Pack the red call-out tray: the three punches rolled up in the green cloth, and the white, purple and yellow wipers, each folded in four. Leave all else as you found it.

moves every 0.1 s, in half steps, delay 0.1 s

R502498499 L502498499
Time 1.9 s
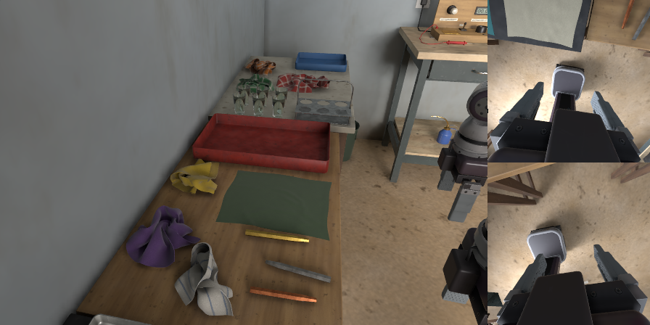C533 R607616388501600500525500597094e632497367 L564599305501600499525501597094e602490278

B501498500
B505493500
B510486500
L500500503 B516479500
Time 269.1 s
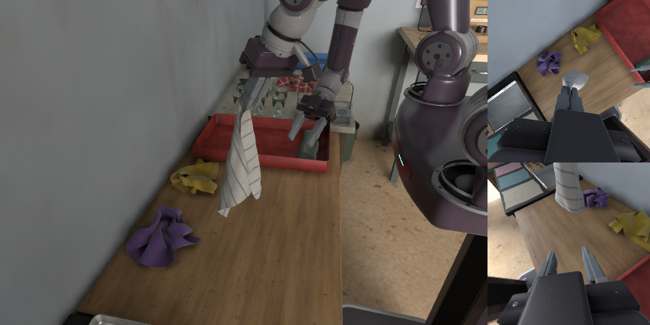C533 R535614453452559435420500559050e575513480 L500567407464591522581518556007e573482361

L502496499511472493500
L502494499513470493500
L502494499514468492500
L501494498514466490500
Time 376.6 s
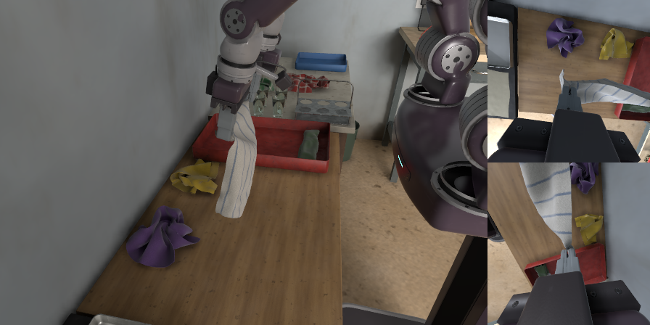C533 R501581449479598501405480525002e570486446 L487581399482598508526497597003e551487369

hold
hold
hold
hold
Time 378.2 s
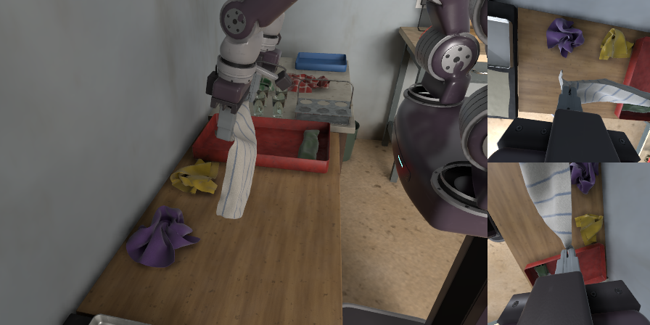C533 R501581449479598501405480525002e570486446 L487581399482598508526497597003e551487369

hold
hold
hold
hold
R500500500 L502498499501502502500
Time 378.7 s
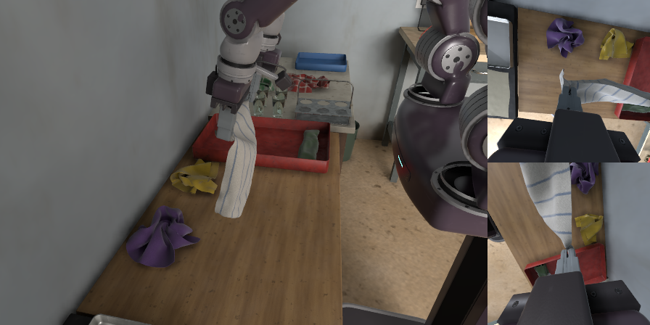C533 R501581449479598501405480525002e570486446 L487581399482598508526497597003e551487369

L500500500499506504500
R496500501 L496502501497514505500
R494502502 L494502500496520507500
R490504503 L489502499494524510500
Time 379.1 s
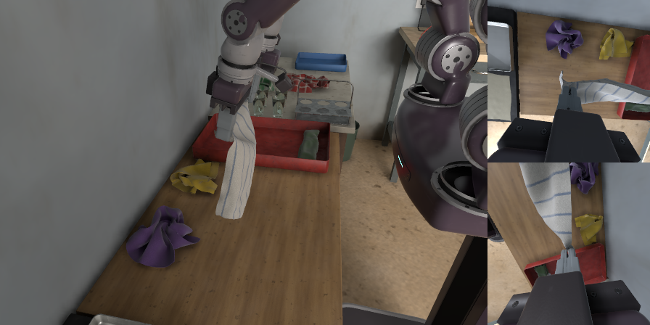C533 R500582449479598501405480525002e569487446 L487582399480598508531498595003e551487369

R490504503 L489502499492528510500
R490504503502500499500 L490502501492530510500
R488504503 L490502501493530512500
R488504503 L490504501495530512500
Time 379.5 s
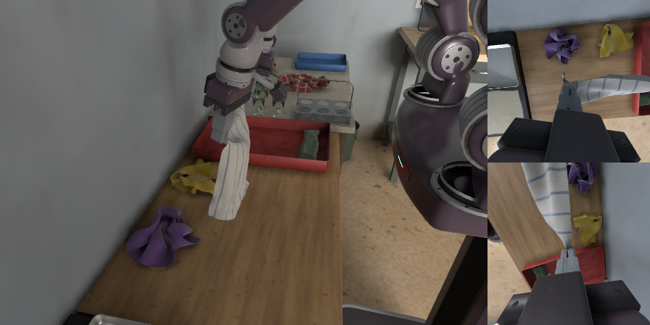C533 R498583450480598501405480525002e567488446 L484582399476597508547504588003e551487370

R490504503500500500500 L490504501495530512500
R490504503 L490504501493530512500
R490504503 L490502501493530512500
R488504503499500498500 L488502501492530510500
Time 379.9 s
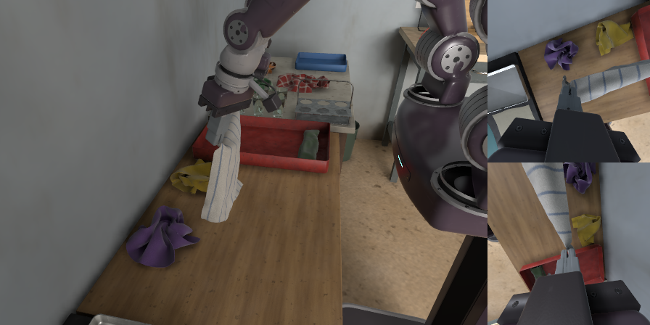C533 R495584451480598501405481525002e564490446 L481584399469594511567514573003e550488369

R488504503 L489502499492528510500
R490506503 L490504501493528512500
R490504503 L490504501495530512500
R492502502 L492502500494526510500
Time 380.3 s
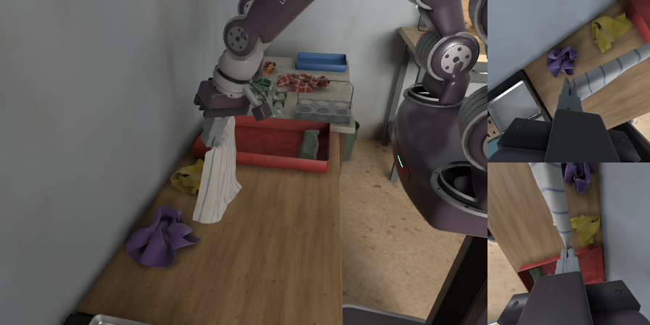C533 R492586451482598501405482525002e562492447 L478585400464592513580523556003e550488369

R492502502502500499500 L494502500494522508500
R495502503 L496500499496516507500
L498500501499510504500
R500498500 L500498500
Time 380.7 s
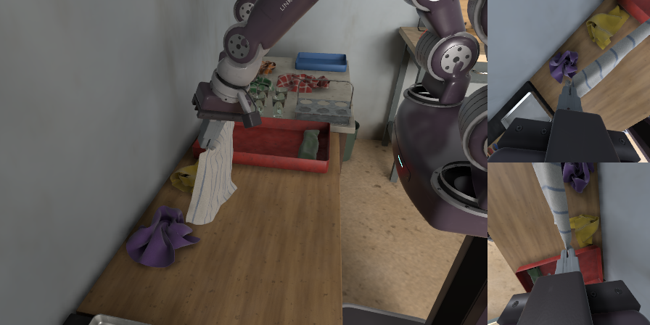C533 R490587452482598502405482525002e560494447 L477586400461591516586530540003e549489369

L502498499498502501500
hold
hold
hold
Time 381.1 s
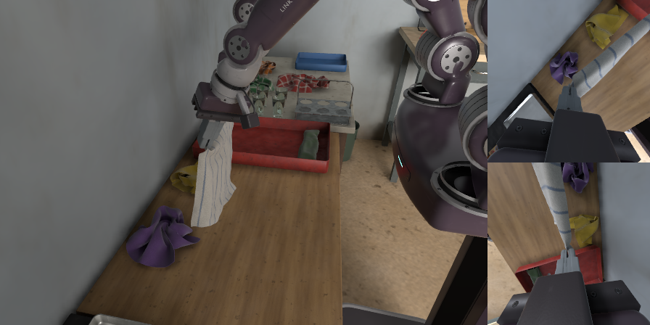C533 R490587452482598502405482525002e559494447 L476586400461591516587531538003e549489369

hold
hold
hold
hold
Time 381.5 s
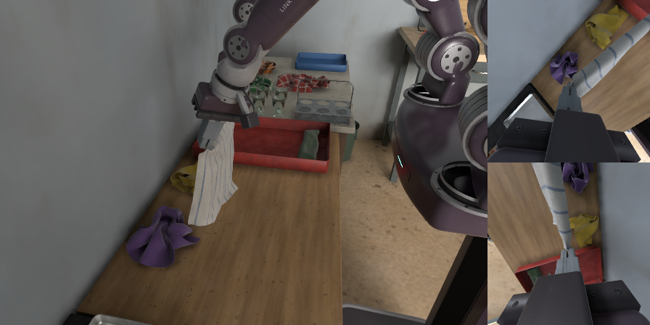C533 R490587452482598502405482525002e559494447 L476586400461591516587531538003e549489369

hold
hold
hold
hold
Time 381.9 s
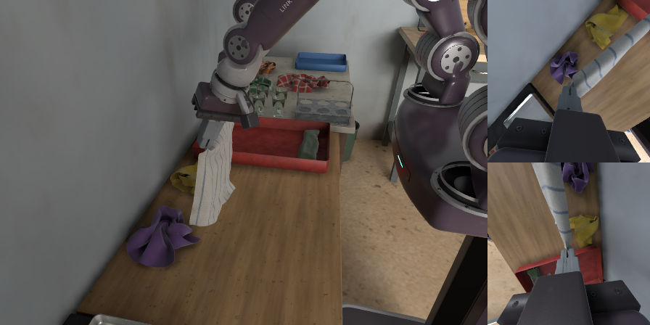C533 R490587452482598502405482525002e559494447 L476586400461591516587531538003e549489369

hold
hold
hold
hold
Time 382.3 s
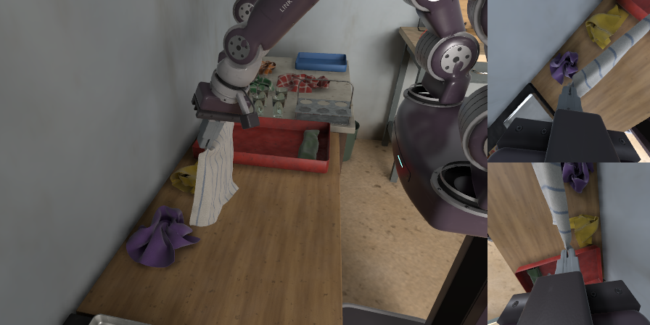C533 R490587452482598502405482525002e559494447 L476586400461591516587531538003e549489369

hold
hold
hold
hold
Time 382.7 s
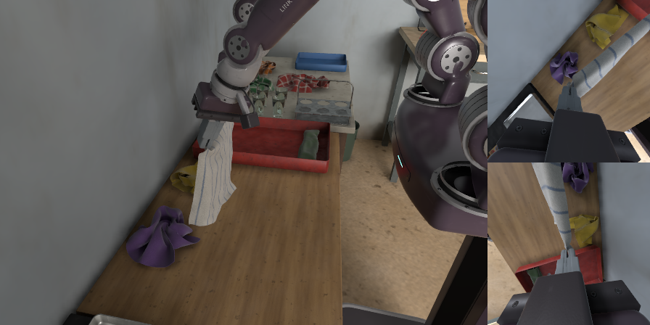C533 R490587452482598502405482525002e559494447 L476586400461591516587531538003e549489369

hold
R506504500499500498500 L504504499500502500500
R508510500 L508510498499502498500
R512518497499500496500 L511520495497504497500
R517526495500498492500 L515530496495506495500
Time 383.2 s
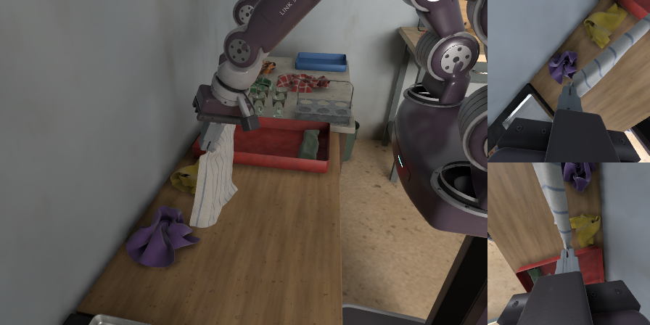C533 R490588452483599501405483525002e559494447 L477588400462591517588530537003e548489369

R523534494499498490500 L521538494494506493500
R528538495499500490500 L527542493496504491500
R531540494500500492500 L531542492495504489500
R533538493500500492500 L533538491495502489500
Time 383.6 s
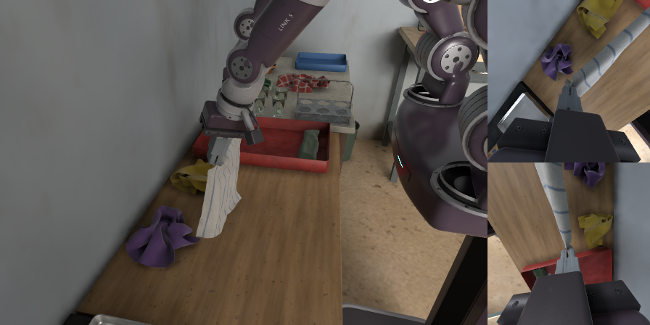C533 R495596451490600501404490525002e557497447 L482596398468594515591526533003e546492370

R535536491500500492500 L535538491493502487500
R537538490500500492500 L534538489492500486500
R537536492500500492500 L534538489494498485500
R537536492500500492500 L537538490494498485500
